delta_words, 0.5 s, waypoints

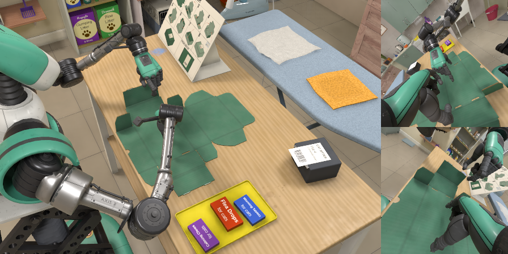R -123 968 924, 0 100 2, -26 -2 96, 67, tips 15 -10 124, 15 101 125, 6 44 74, -10 40 67, -21 39 60. L -177 883 1057, 3 100 -7, -54 7 84, 34, tips 15 -13 110, 15 -81 112, 6 -43 75, -10 -40 66, -22 -39 60. Base. Camera 1026, -2 71 70, 100 3 0

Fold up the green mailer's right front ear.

R left 8 down 4 near 118 tipaway 3 ccw 8 tipleft 1 close 32t500524488i501479486m500500500r500500500l500500500 L right 29 down 68 near 69 tipaway 3 ccw 9 tipleft 2 open 37t501525512i500475512m500499499r500500500l501500500 B500500500
